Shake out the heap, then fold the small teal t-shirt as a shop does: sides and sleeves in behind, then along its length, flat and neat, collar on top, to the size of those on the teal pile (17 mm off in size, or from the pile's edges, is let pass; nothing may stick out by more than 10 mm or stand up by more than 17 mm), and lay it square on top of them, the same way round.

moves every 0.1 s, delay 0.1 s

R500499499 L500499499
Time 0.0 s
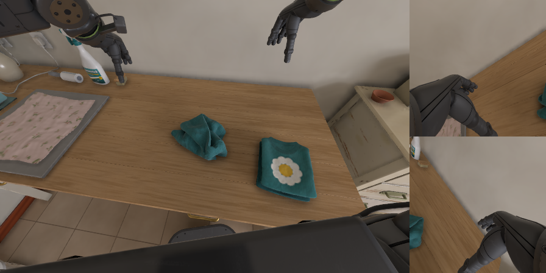C554 R549544351500600500487500599081t513490603i518589604m503590605r489590602l476588586e602500270 L443557350500600500513500401081t513510603i518411604m503410605r489410602l476412586e395515270 E493554

B500504497
B501515488
B502530475
B503543464
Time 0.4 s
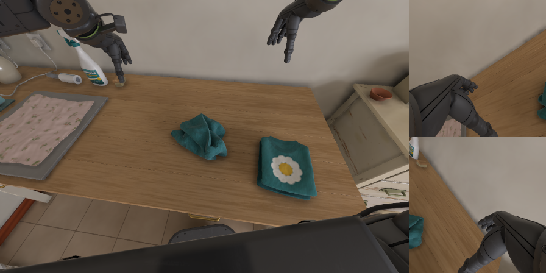C554 R549544351499600500487500599081t513490603i518589604m503590605r489590602l476588586e601500271 L443557350499600500513500401081t513510603i518411604m503410605r489410602l476412586e394515269 E493554

R493498498 L493501498 B503553457
B504559452
B505561451
B505557453
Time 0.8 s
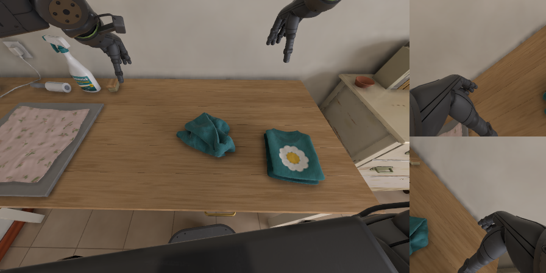C554 R548544351500600500487500599081t513490603i518589604m503590605r489590602l476588586e602500271 L443557350500600500513500401081t513510603i518411604m503410605r489410602l476412586e394515270 E493554

B503549459
B502538468
B501525480
hold
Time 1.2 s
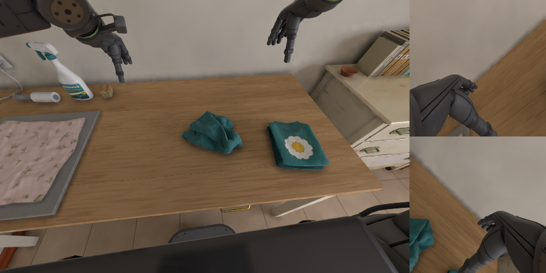C554 R549544351500600500487500599081t513490603i518589604m503590605r489590602l476588586e604500271 L444557350500600500513500401081t513510603i518411604m503410605r489410602l476412586e397515270 E493554

hold
hold
hold
hold
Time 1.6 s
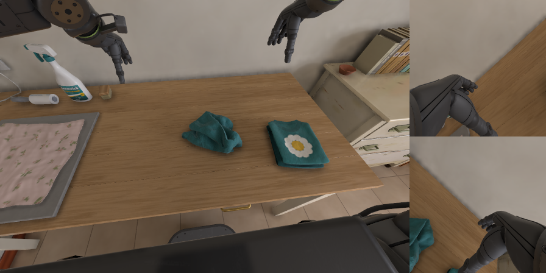C554 R549544351500600500487500599081t513490603i518589604m503590605r489590602l476588586e601500270 L443557350500600500513500401081t513510603i518411604m503410605r489410602l476412586e394515270 E493554

hold
hold
hold
hold
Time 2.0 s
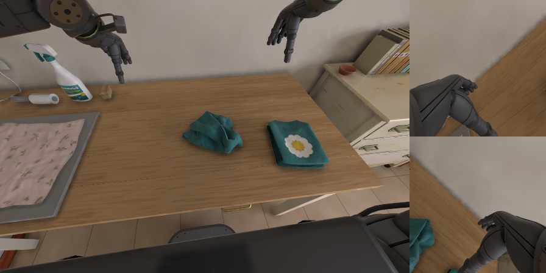C554 R549544351500600500487500599081t513490603i518589604m503590605r489590602l476588586e602500270 L443557350500600500513500401081t513510603i518411604m503410605r489410602l476412586e395515270 E493554

hold
hold
hold
R500497499 L500497499
R500490499e499491501 L500490499e501491501
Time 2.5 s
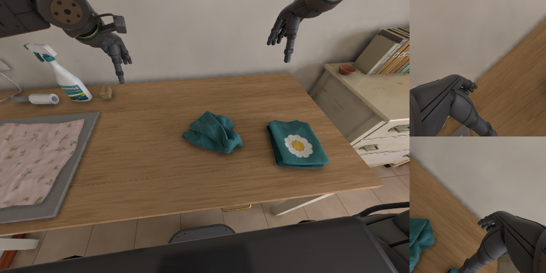C554 R549544351500600500487500599081t513490603i518589604m503590605r489590602l476588586e602500270 L443557350500600500513500401081t513510603i518411604m503410605r489410602l476412586e395515270 E493554

R500481499e499482501 L500481499e501483501
R500472498e499474501 L500472498e501475501
R500468498e499472501 L500468498e501472501
R500468498e499472501 L500469498e501472501
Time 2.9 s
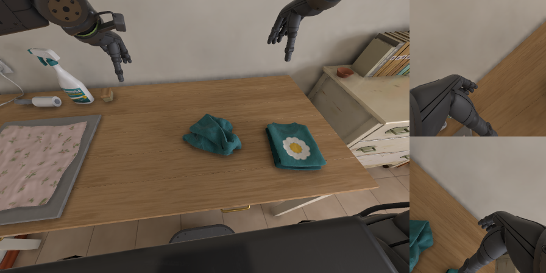C554 R549543351500600500487500599081t513490603i518589604m503590605r489590602l476588586e602501270 L443556350500600500513500401081t513510603i518411604m503410605r489410602l476412586e395516270 E493554

R500470499e499472502 L500470499e501473501
R500472499e499472502 L500472499e501473501
R500475499e499473502 L499474499e500473501
R500481499e500476502 L499480499e500476501
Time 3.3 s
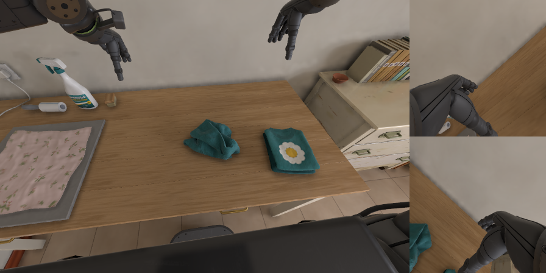C554 R549542351500600500487500599081t513490603i518589604m503590605r489590602l476588586e602501270 L443555350500600500513500401081t513510603i518411604m503410605r489410602l476412586e395516270 E493554

hold
hold
hold
hold
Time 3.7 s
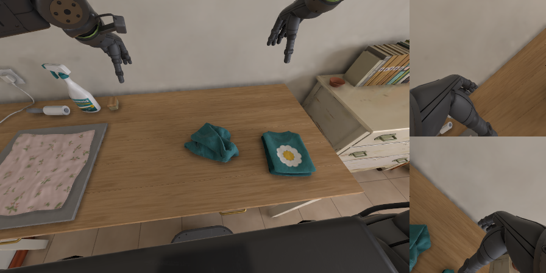C554 R549544351500600500487500599081t513490603i518589604m503590605r489590602l476588586e602500270 L443557350500600500513500401081t513510603i518411604m503410605r489410602l476412586e395515270 E493554

hold
hold
E503500
E515502
E529503
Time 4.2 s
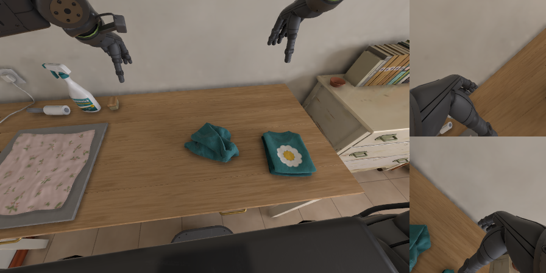C554 R549544351500600500488500599081t513490603i518589604m503590605r489590602l476588586e602500270 L444557350500600500513500401081t513510603i518411604m503410605r489410602l476412586e395515270 E493554

E532504
hold
hold
hold
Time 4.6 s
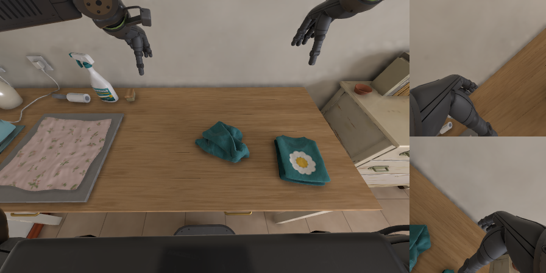C554 R563544345500600500499500600081t513490603i518589604m503590605r489590602l476588586e606500258 L458556356500600500501500400081t513510603i518411604m503410605r489410602l476412586e400514282 E499554

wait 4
R500499498
R505498498500501500500
R514498496500502501500e505502494
R527498494500503501500e510505487
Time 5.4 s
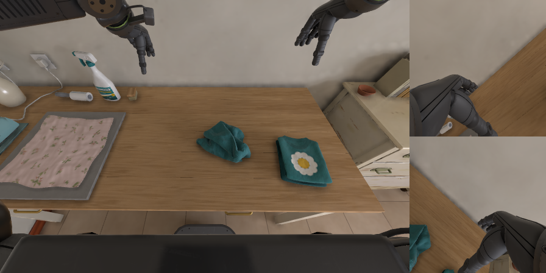C555 R564543344500600500500500600081t513490603i518589604m503590605r489590602l476588586e607500257 L459556356500600500500500400081t513510603i518411604m503410605r489410602l476412586e401514283 E500554

R541500491501504502500e515509480
R552502487501505503500e520514474
R561507483500506505500e524520469
R565514480499506507500e527527467
